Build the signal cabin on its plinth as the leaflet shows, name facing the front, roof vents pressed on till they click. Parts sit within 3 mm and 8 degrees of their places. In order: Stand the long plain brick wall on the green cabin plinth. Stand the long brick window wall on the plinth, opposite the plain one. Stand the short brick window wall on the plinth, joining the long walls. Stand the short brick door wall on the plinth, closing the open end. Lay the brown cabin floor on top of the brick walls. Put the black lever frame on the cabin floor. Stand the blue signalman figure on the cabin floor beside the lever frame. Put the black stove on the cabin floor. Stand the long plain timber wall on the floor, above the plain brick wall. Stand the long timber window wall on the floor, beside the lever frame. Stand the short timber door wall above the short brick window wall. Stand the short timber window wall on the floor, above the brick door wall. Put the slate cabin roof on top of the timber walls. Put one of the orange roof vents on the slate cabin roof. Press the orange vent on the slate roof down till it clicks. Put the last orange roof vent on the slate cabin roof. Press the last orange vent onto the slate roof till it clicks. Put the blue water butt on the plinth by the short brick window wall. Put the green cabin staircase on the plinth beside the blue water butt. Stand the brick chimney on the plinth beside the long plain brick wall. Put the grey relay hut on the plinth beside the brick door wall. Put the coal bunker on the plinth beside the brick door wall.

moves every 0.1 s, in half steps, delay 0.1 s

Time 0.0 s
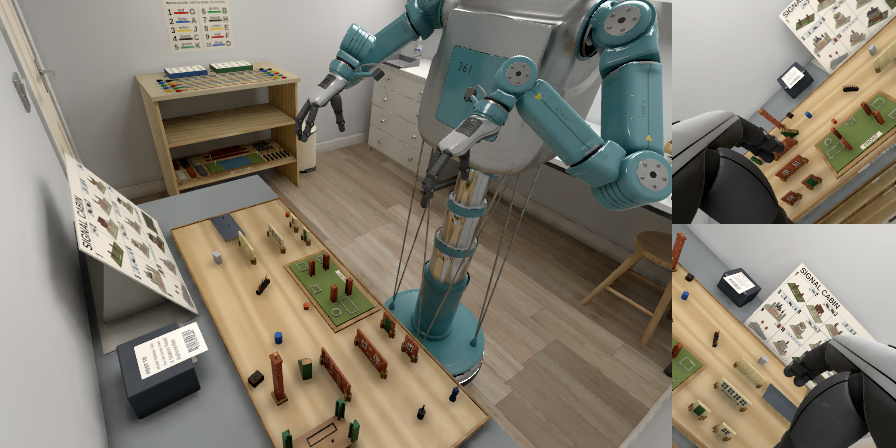C536 R496596476500600500419500442096t515488623i521606624m504606625e513578557 L561597419500600500581500558096t515512623i521394624m504394625e637583400

hold
B504503499
B514510496
B527519493
B537526491
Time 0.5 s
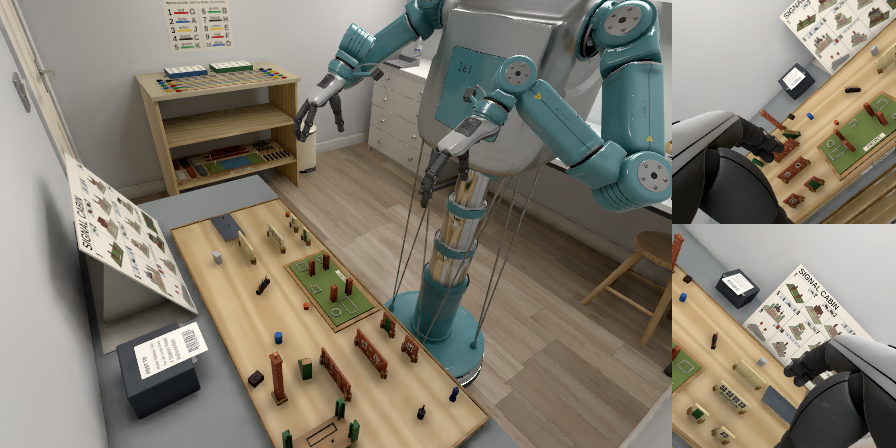C536 R493596472500600500418500443096t515488623i521606624m504606625e512578552 L559597414500600499582500558096t515512623i521394624m504394625e634583393

B541529491
B538526491
B528520493
B515510496
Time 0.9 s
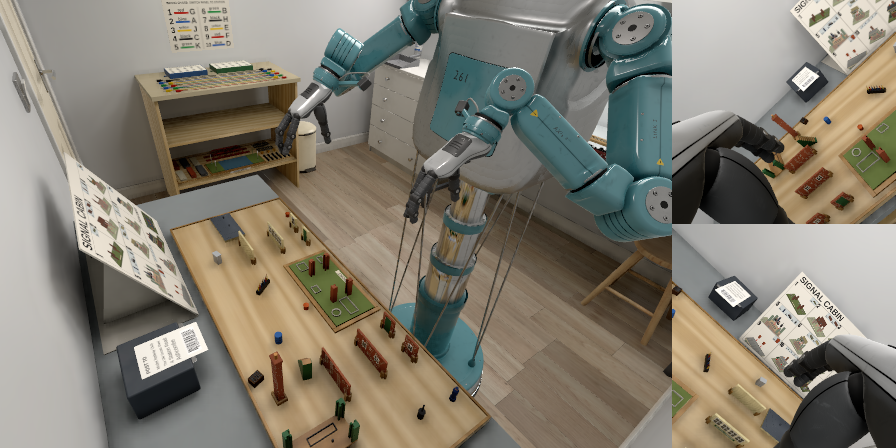C536 R485597455500600500417500445096t515488623i521606624m504606625e506578536 L549598395500600500583500555096t515512623i521394624m504394625e624583374

hold
hold
hold
hold
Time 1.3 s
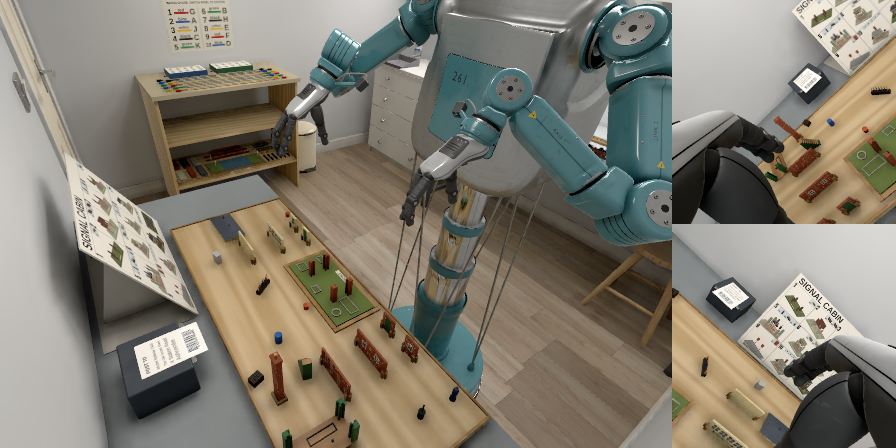C536 R485596455500600500417500445096t515488623i521606624m504606625e506578535 L549597396500600500583500555096t515512623i521394624m504394625e623583373

hold
hold
hold
hold
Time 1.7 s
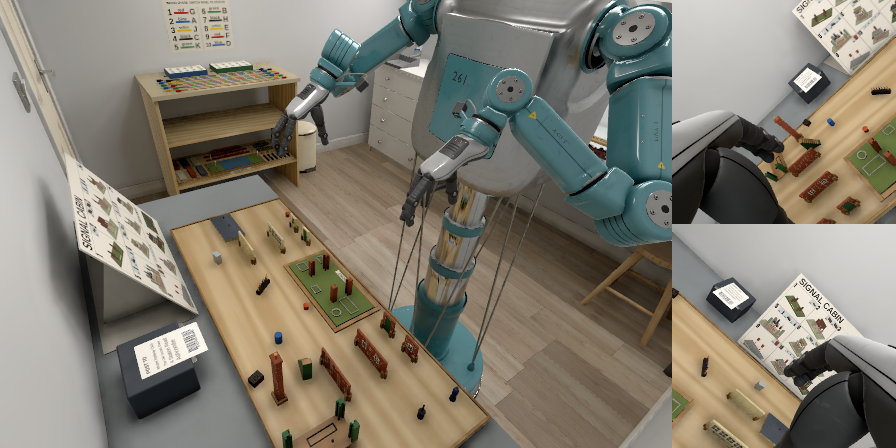C536 R485596455500600500417500445096t515488623i521606624m504606625e506578535 L548597395500600500583500555096t515512623i521394624m504394625e623583373

hold
hold
hold
hold
R500498500e496506498 L500498500e494506498
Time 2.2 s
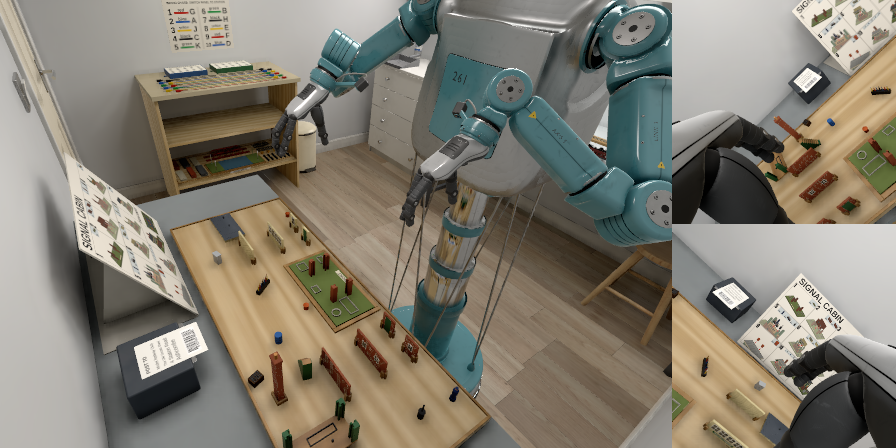C536 R485596455500600500417500445096t515488623i521606624m504606625e506578535 L548597395500600500583500555096t515512623i521394624m504394625e623583373

Re494510496 Le490510498
Re492512494 Le486514497
Re492512494 Le486514497
Re492514492 Le484516495
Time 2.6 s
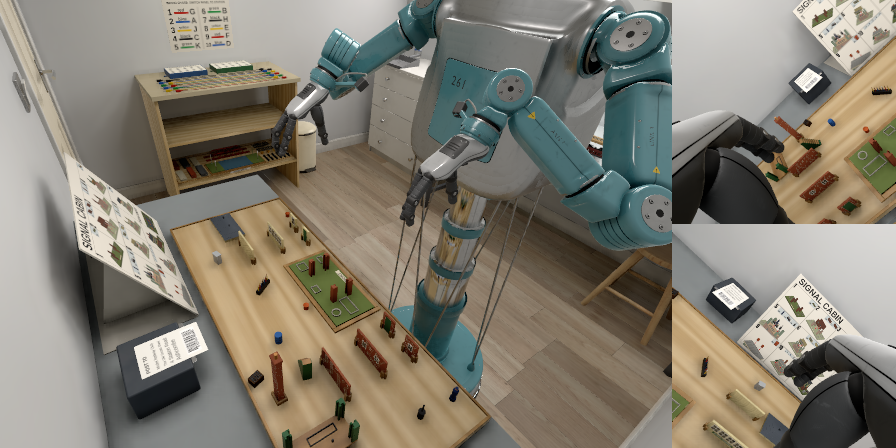C536 R485596455500600500417500445096t515488623i521606624m504606625e505580534 L548597395500600500583500555096t515512623i521394624m504394625e621585372

Re491518490 Le480518495
Re489520487 Le476522495
R500498500e487520485 Le474520491
Re485522485 L500498500e473508479
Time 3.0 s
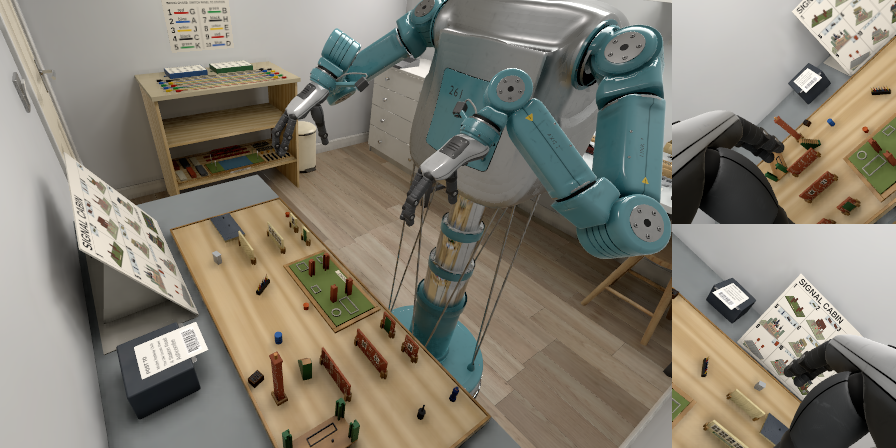C536 R485596455500600500417500445096t515488623i521606624m504606625e502584532 L548597395500600500583500555096t515512623i521394624m504394625e617589371

Re485522483 Le476488463
Re485524481 Le478476455
Re483524479 Le480474457
Re483524477 Le480476463
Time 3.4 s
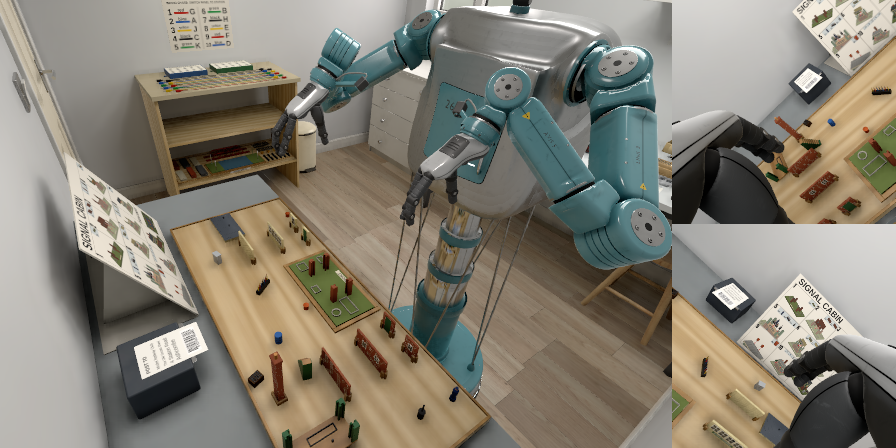C536 R485596455500600500417500445096t515488623i521606624m504606625e499589528 L549597395500600500583500555096t515512623i521394624m504394625e612586363

Re483522477 Le482478467
Re481518481 Le483480471
Re472504491 Le485480475
Re466490500 Le485484479
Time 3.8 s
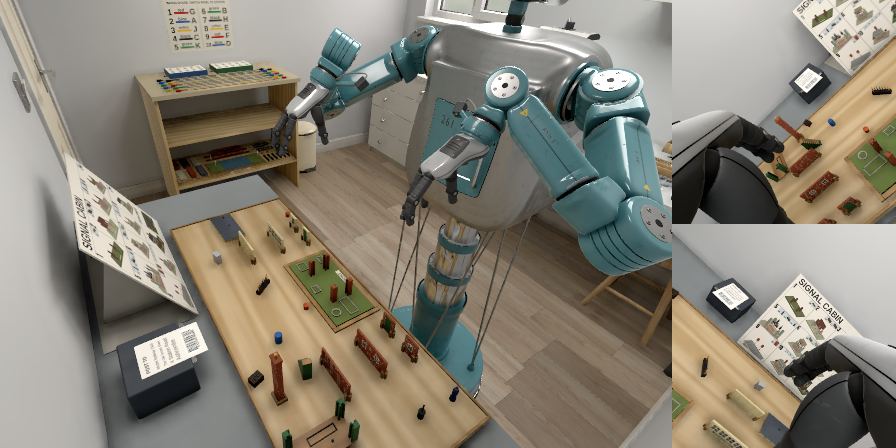C536 R485596455500600500417500445096t515488623i521606624m504606625e495593525 L549597395500600500583500555096t515512623i521394624m504394625e609582357

Re466484506 Le485486481
Re470484505 Le487488483
Re474486503 Le487492487
Re476490501 Le487494489
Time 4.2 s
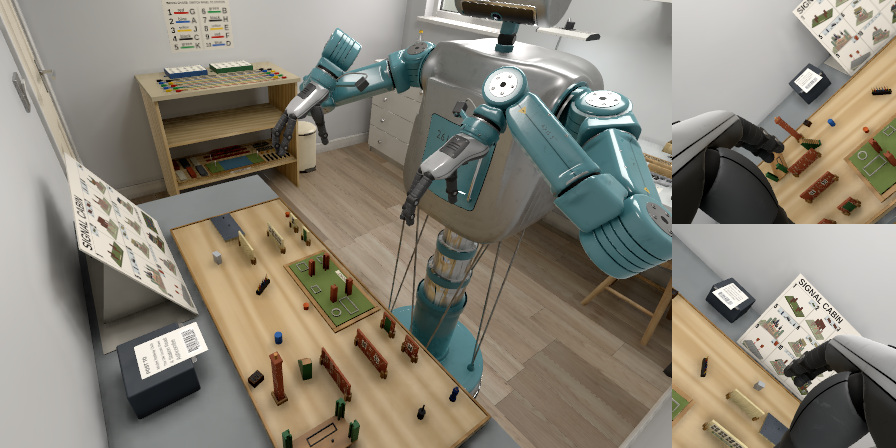C536 R485596455500600500417500445096t515488623i521606624m504606625e488590526 L549597395500600500583500555096t515512623i521394624m504394625e606579353

Re478492499 Le487496489
Re480494497 Le488496491
Re482494497 Le488498493
R500500500e484496497 L500500500e490500494
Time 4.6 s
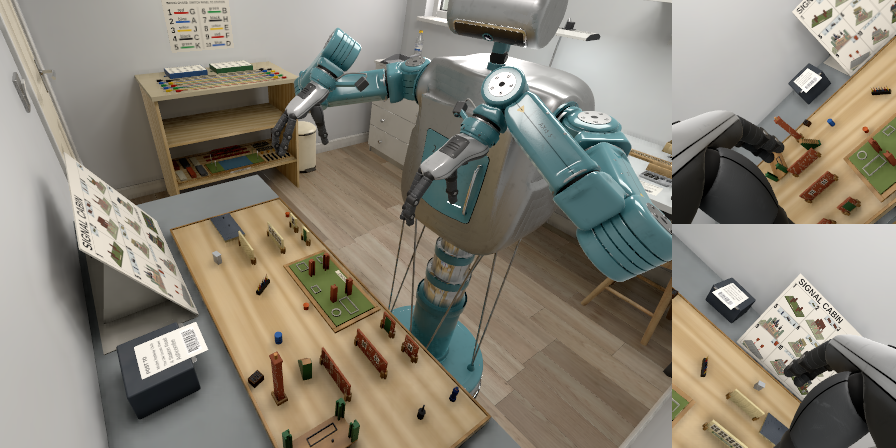C536 R485596455500600500416500445096t515488623i521606624m504606625e484588525 L548597395500600500583500555096t515512623i521394624m504394625e603579351

Re486498497 Le490500496
Re488500495 Le490500496
Re488502495 Le490502496
R500502500e490500498 L500502500e492502498
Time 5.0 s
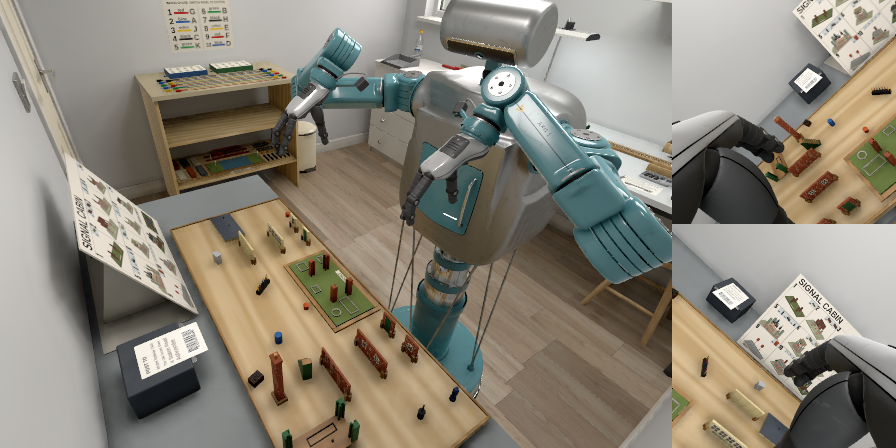C536 R485596455500600500417500445096t515488623i521606624m504606625e481588524 L549597395500600500583500555096t515512623i521394624m504394625e601579350

Re492498498 Le496502498
hold
Re496500498 Le498502500
hold
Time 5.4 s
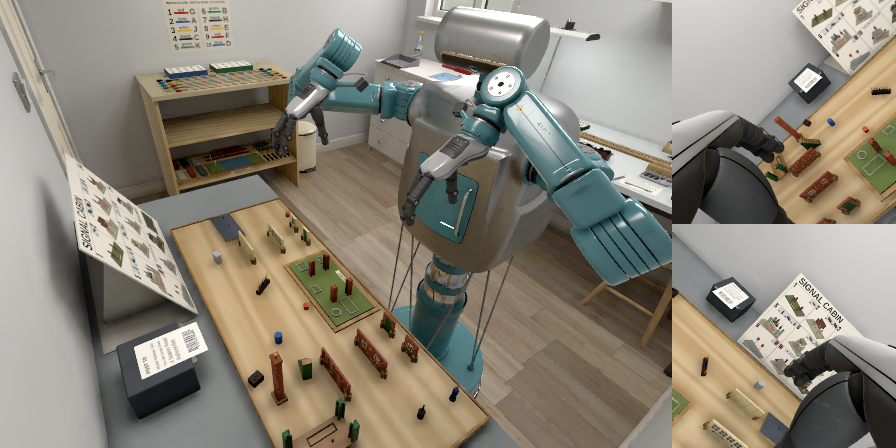C536 R485596455500600500417500445096t515488623i521606624m504606625e480588524 L549597395500600500583500555096t515512623i521394624m504394625e600579350

R498504500e498502500 L498504500e498504500
Re498502502
L500502500
hold
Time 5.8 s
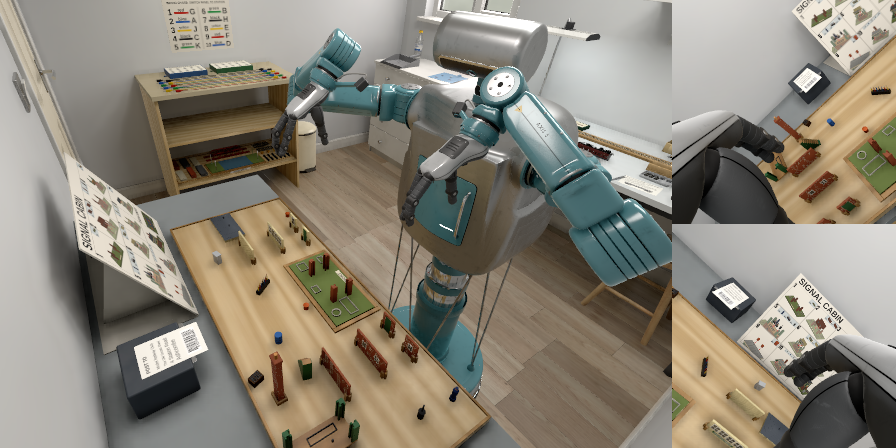C536 R485596455500600500417500445096t515488623i521606624m504606625e480588524 L548597395500600500583500555096t515512623i521394624m504394625e600579350

hold
hold
R496506502500492500500 L489516487t500497501i500503501m500503500e518500495
R492510506500484500500e501502530 L475532473t500492501i500508501m500509500e534504492
R488514509500474500500e504500550 L462548454t500488501i500511501m500512500e545508488
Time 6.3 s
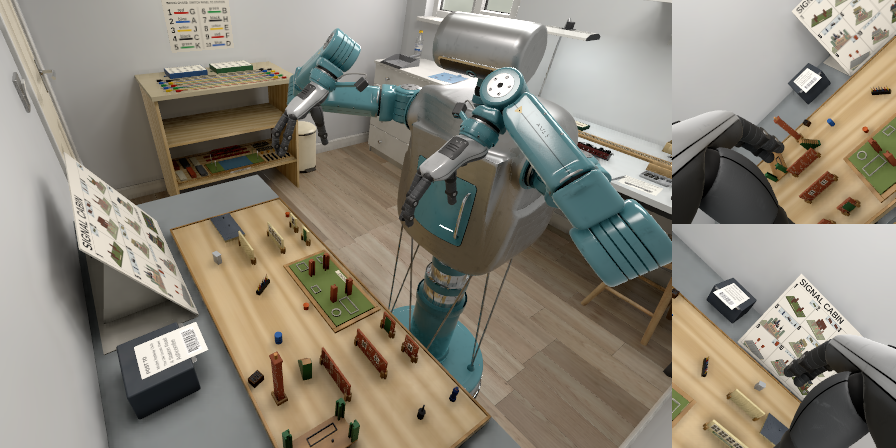C536 R484597455500600500419500442096t515488623i521606624m504606625e480589527 L547599394500600500583500555096t515511624i521396625m504395625e603580349

R483518513500468500500e507502560 L451560443t500488500i500512500m500512500e545512488
R481522515500464500500e509514559 L445570435t500489500i500511500m500512500e535524490
R481522515500462500500 L443574433t500488500i500511500m500512500
R479522515500462500500 L443574431t500486500i500511500m500512500
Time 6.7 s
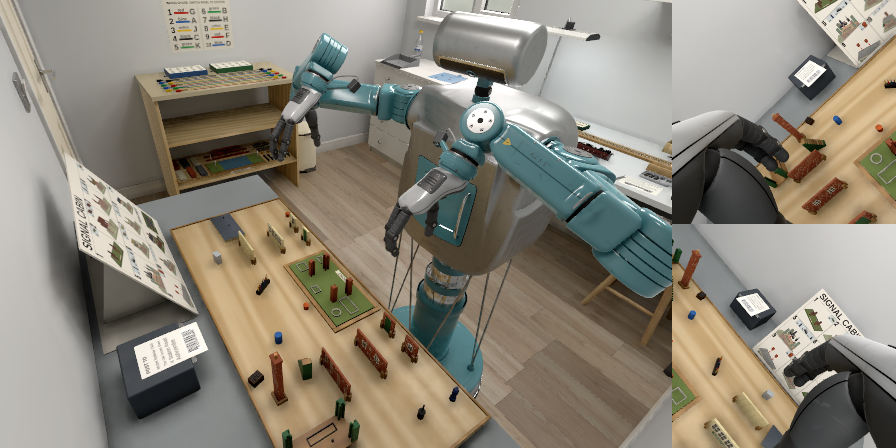C536 R481601458500600500434500424096t515488623i521606624m504606625e481591538 L537612382501600500583499555069t515496624i521412626m504411625e609584347

R479522513500462500500 L443574431t500488500i500511500m500512500
R481522515500462500500 L443572433t500489500i500512500m500512500
R481522515498462500500 L443574435t500491500i500512500m500512500
R479522515500462500500 L441574435t500491500i500513500m500512500
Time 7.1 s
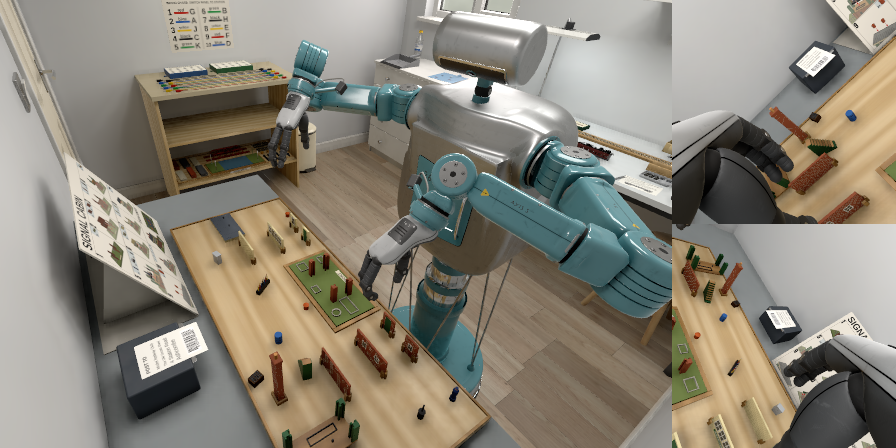C536 R477605461500600500458500409096t515488623i521606624m504606625e484595545 L525627368501600500583499555040t515481625i521426626m504426625e609593347

R479522513500462500500 L441574433t500490500i500506500m500505500
R481522513500462500500 L445574435t500492500i500506500m500505500
R481522515500462500500 L451572443t500492498i500508498m500504499
R481522515500462500500 L462560458t500499500i500503500m500502500
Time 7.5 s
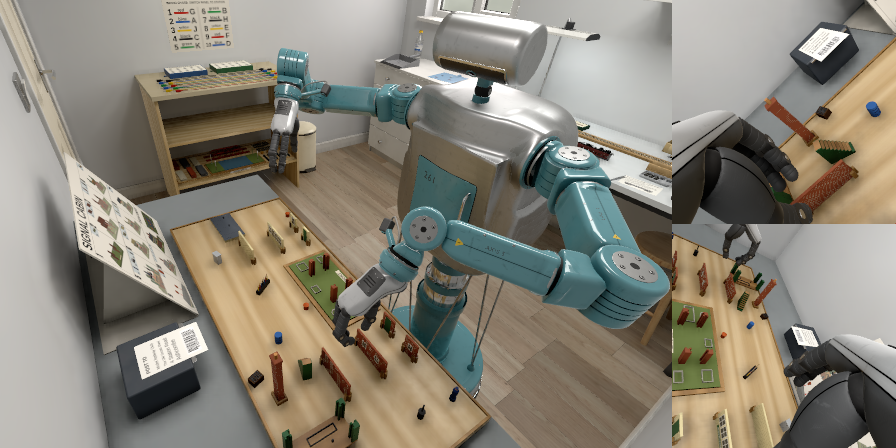C536 R473610464500600500484500401096t515488623i521606624m504606625e485599549 L513642354501600500583499555020t515470625i521436626m504435625e604600348

R481522515500462500500 L477546475t500494498i500505498m500502499
R481522513500462500500 L489524489t501485495i499509497m500505498
R483520513500464500500 L496510496t500499500i500499500m500501500
R486516509502472500500 Lt500496499i500502500m500502500
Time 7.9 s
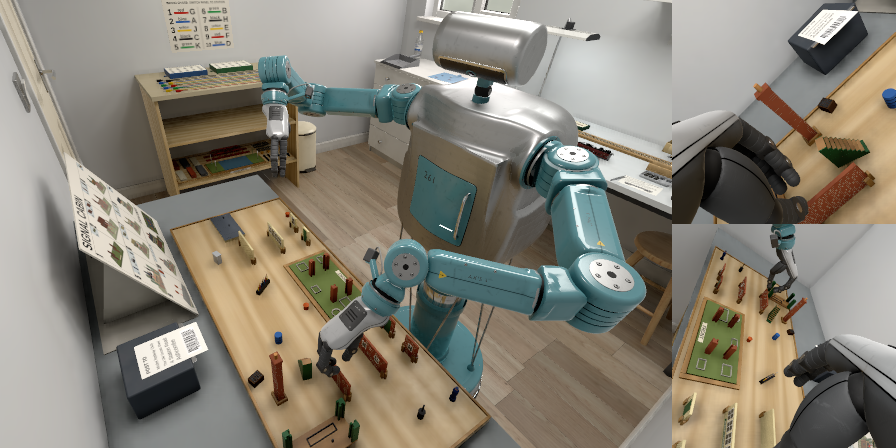C536 R469614467500600499512499401096t515488623i521606624m504606625e485601548 L509650349500600500583500555002t516460621i520445623m504440624e602603349

R490510507502482500500 L500500500t499509503i501493502m500497501
R496504504500490500500 Lm500498501
hold
R500500500
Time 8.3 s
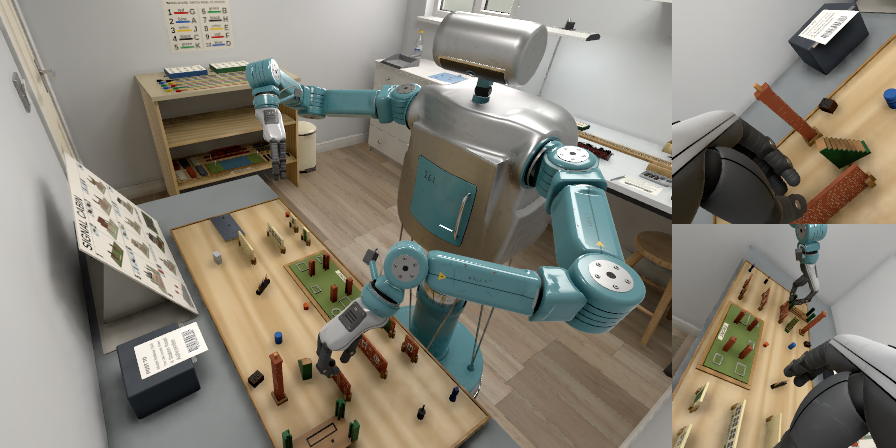C536 R467616468500600500524499403096t515488623i521606624m504606625e485602547 L509650349500600500583500555013t515467624i521439625m504438625e602603349

hold
hold
L496512508
L493524514
L491536516
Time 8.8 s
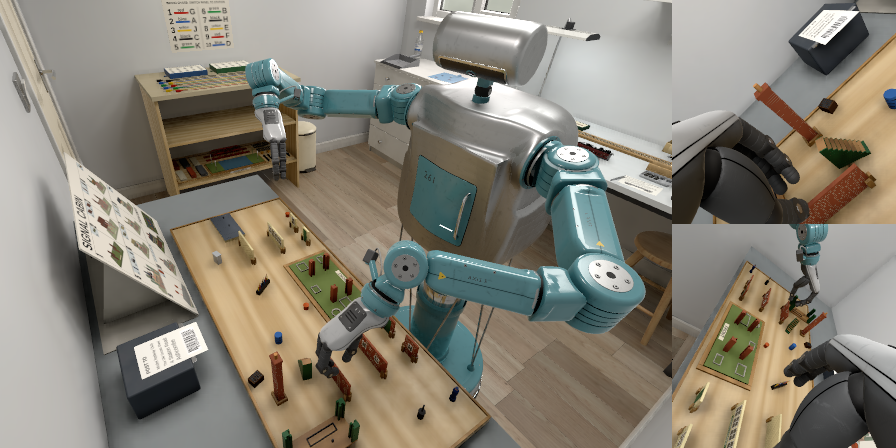C536 R467616468500600500524500403096t515488623i521606624m504606625e485602547 L508652350500600500583500555015t515468624i521438625m504438625e601604350

L493540514
L496538508
L500530504
L500516502
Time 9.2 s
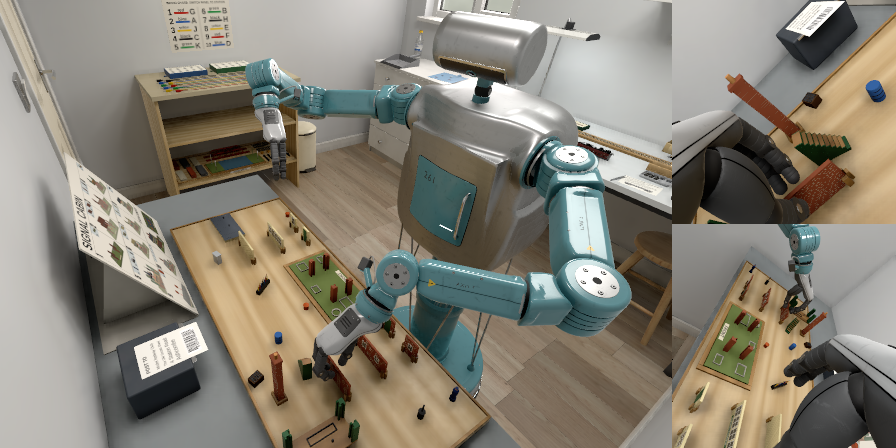C536 R467616468500600500524500403096t515488623i521606624m504606625e485602547 L507659352500600500583500555015t515468624i521438625m504438625e600608351

hold
L500502500
Lt500497500i500502500m500503500
Lt500495500i500504500m500505500
Lm500505500
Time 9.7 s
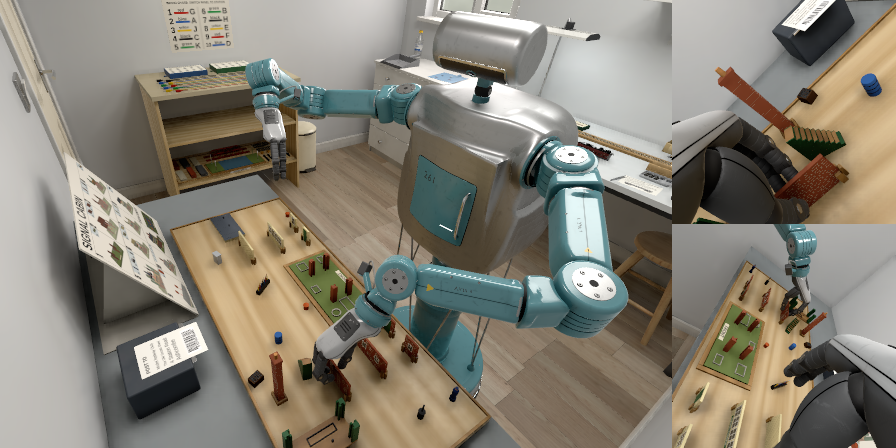C536 R467616468500600500524500403096t515488623i521606624m504606625e485602547 L507661352500600500583500555013t515467624i521439625m504439626e600608351

Lt500496500i500504500m500506500
Lt500496500i500504500m500506500
Lt500496500i500504500m500506500
Lt500498500i500505500m500501499
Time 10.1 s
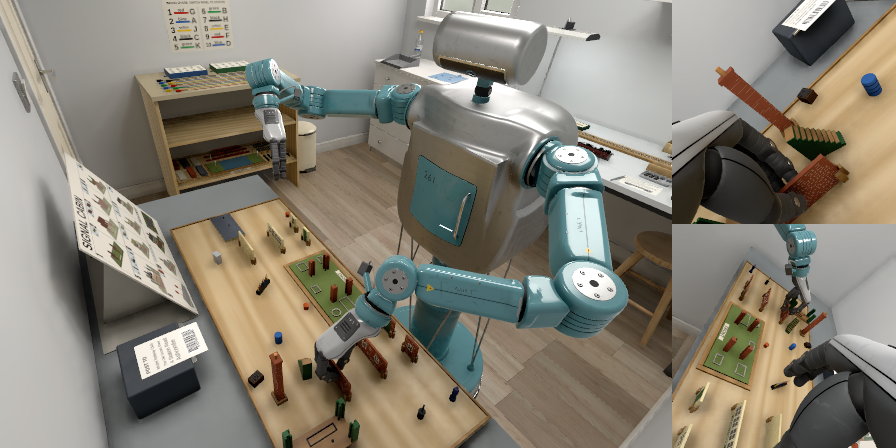C536 R467616468500600500524500403096t515488623i521606624m504606625e485602547 L507661352500600500583500555002t515462624i521444625m504445626e600608351

Lt500501500i500505500
Lt500496498i499501499m500503498
Lt501490497i499503498m500505499
Lt502485495i499506496m500506498
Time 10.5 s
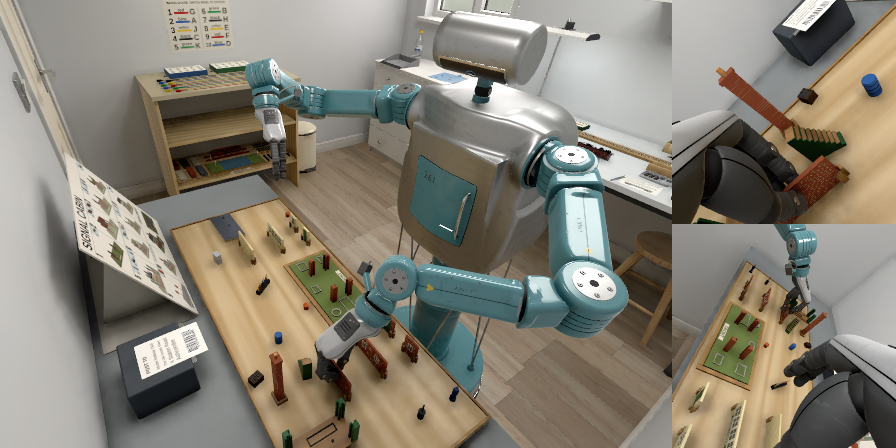C536 R467616468500600500524500403096t515488623i521606624m504606625e485602547 L507661352500600500583500555001t515462624i521446626m504446625e600608351

Li500507497
Lm501506497
Lt501487496
hold
hold
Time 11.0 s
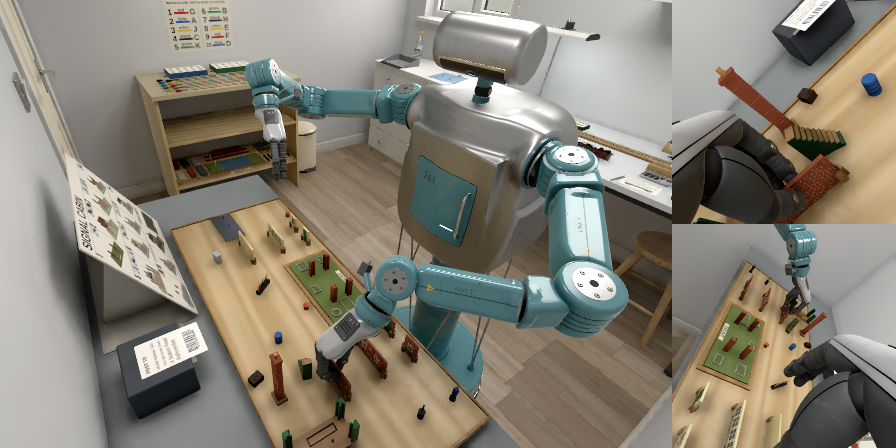C536 R467616468500600500524500403096t515488623i521606624m504606625e485602547 L507661352500600500583500555000t515461624i522446625m505447626e600608351

L500482500
L500464504
L497454522e492476498
L492454544e484476499
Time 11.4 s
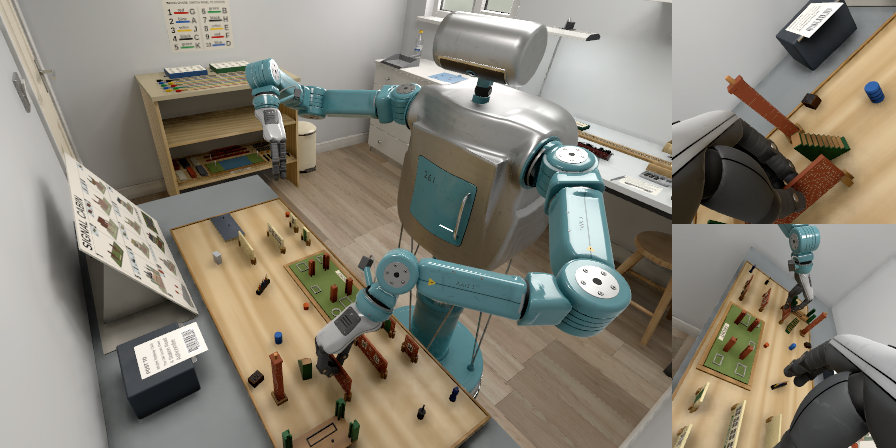C536 R467616468500600500524500403096t515488623i521606624m504606625e485602547 L507655354500600500583500555000t515461624i522446625m505447626e599605350

Re500494504 L489458570500500502500
L488466587502498504500
L487470595
L487476599500500502500
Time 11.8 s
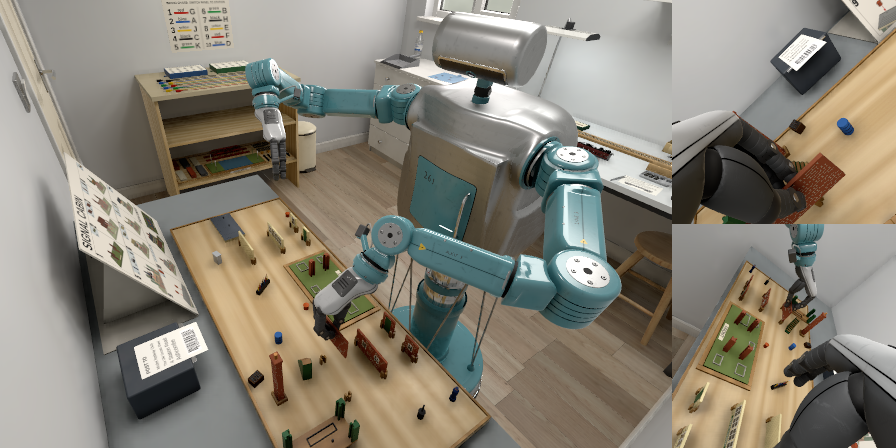C536 R467616468500600500524500403096t515488623i521606624m504606625e485601547 L505647371498600501583502556000t515461624i522446625m505447625e593603352

L485478599500500502500
L485478599502500504500
L487478599e442492533
L487480597502500502500e442490537
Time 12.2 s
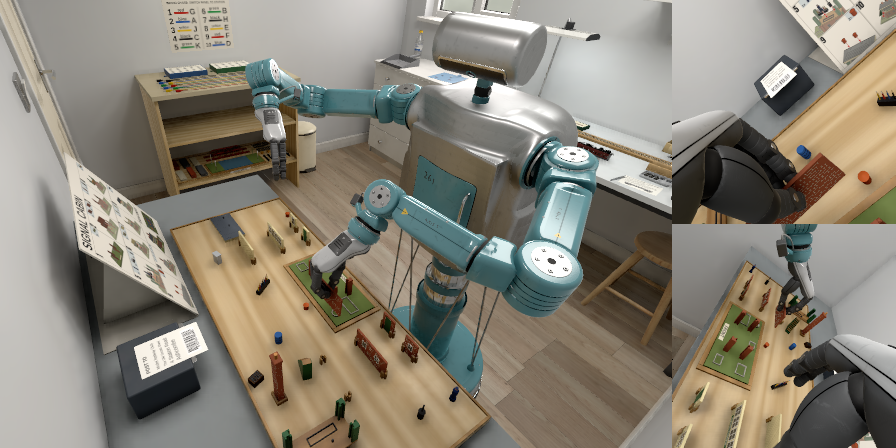C536 R467616468500600500524500403096t515488623i521606624m504606625e485601547 L502643392495600501583503556000t515461624i522446625m505447625e581603358

L487486595500500502500e442494541
L488496587500500504500e446502543
L491508564
L494518538
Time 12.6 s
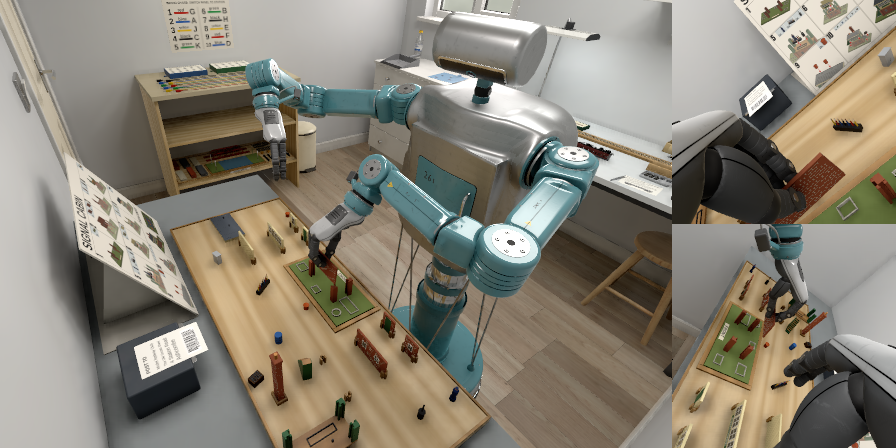C536 R467616468500600500524500403096t515488623i521606624m504606625e485601547 L499641409493600501583505556000t515461624i522446625m505447625e570603367

L497516516
hold
hold
hold
L500504498502504498500t501487495m500505498
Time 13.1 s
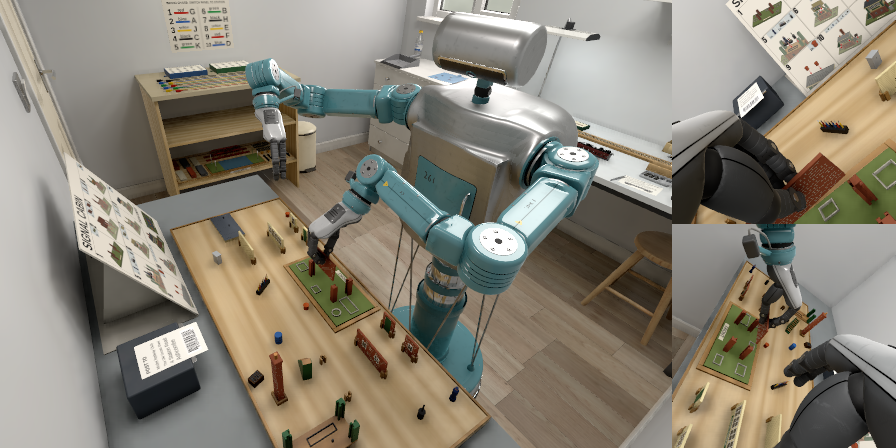C536 R467616468500600500524500403096t515488623i521606624m504606625e485601547 L499643411493600501583505556000t515461624i522446625m505447625e569604368

L500506498504506496500
L500508498504506494500
L500508500502506496500
L500506500502504498500
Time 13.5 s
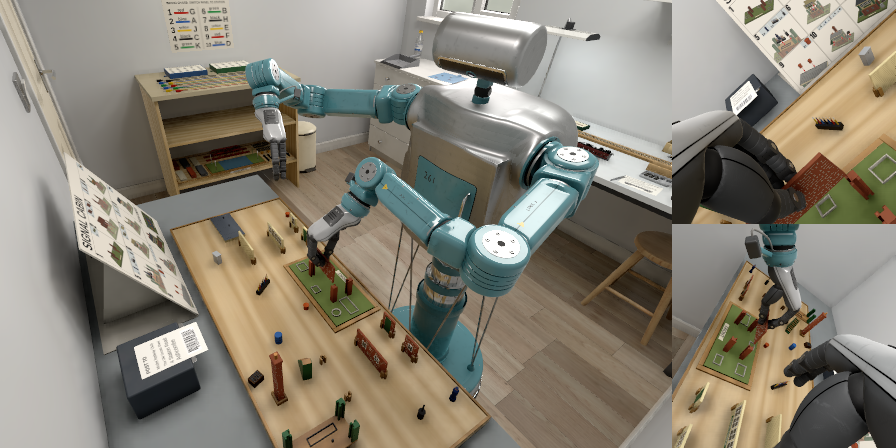C536 R467616468500600500524500403096t515488623i521606624m504606625e485601547 L499645411496600504585501552000t515460624i522446625m504446626e570605367

L500506500
L500508500
L500508500
L502506498
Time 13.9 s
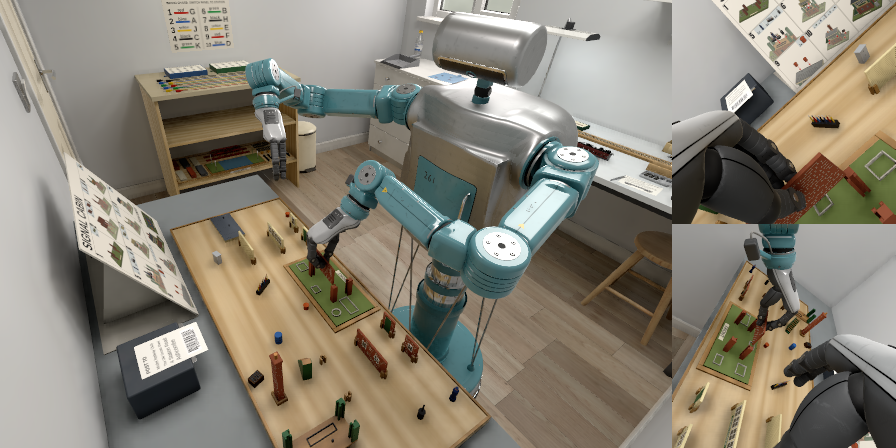C536 R467616468500600500524500403096t515488623i521606624m504606625e485601547 L499647411497600504585501552000t515460624i522446625m504446626e571606367

hold
L500504500496500498500
L498504502494500496500
L498506504494500496500
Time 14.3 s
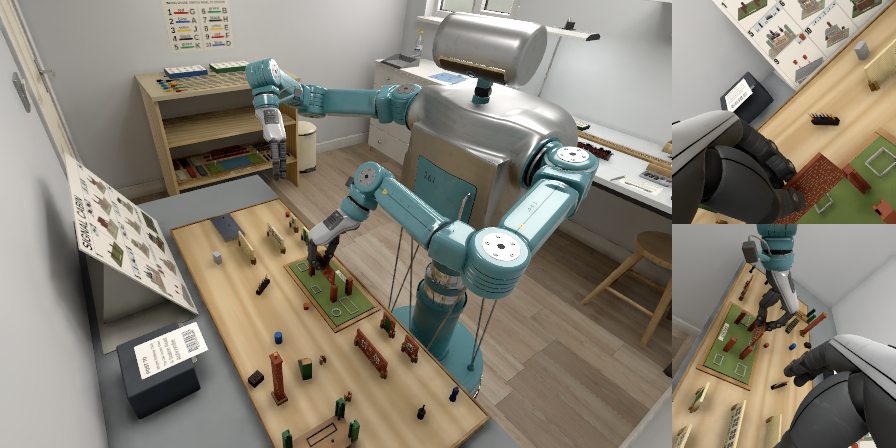C536 R467616468500600500524500403096t515488623i521606624m504606625e485601547 L499647411498600502585501552000t515460624i522446625m504446626e570606368

L498508502496500496500
L500506502
hold
hold
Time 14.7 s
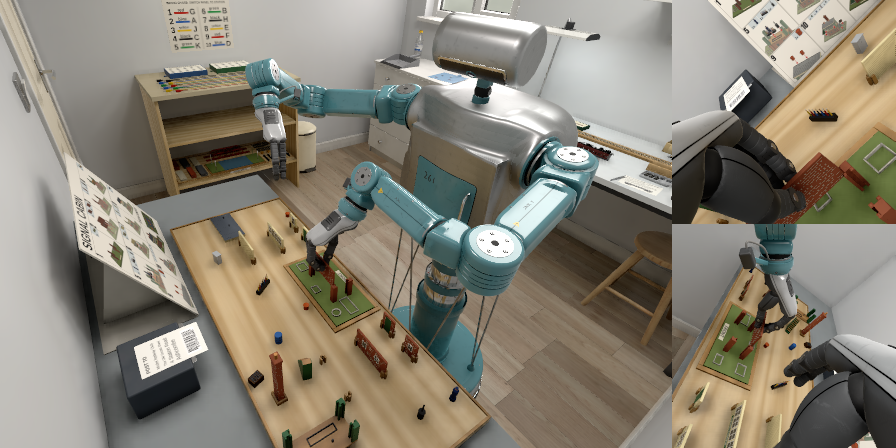C536 R467616468500600500524500403096t515488623i521606624m504606625e485601547 L499649411500600500585500552000t515460624i522446625m504446626e569606369

hold
L500514500498500500500
L500530500
L500540500
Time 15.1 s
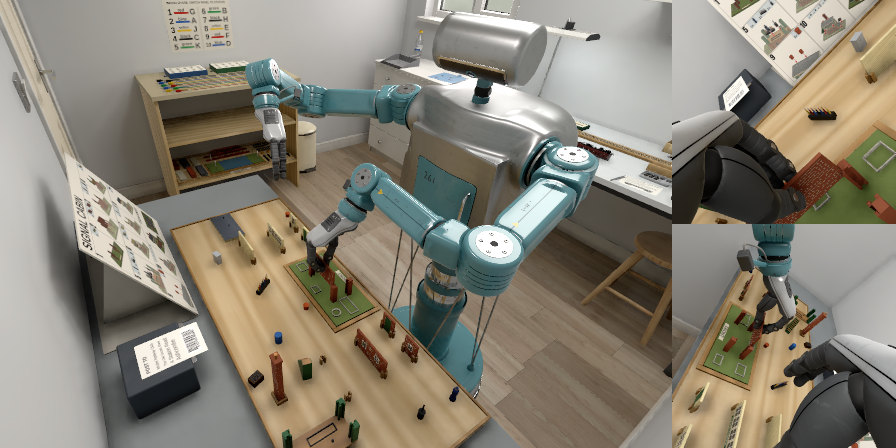C536 R467616468500600500524500403096t515488623i521606624m504606625e485601547 L499651411500600499585500552000t515460624i522446625m504446626e569607369

L500540500498500500500
L500534500
L500524500e500504502
L500512500
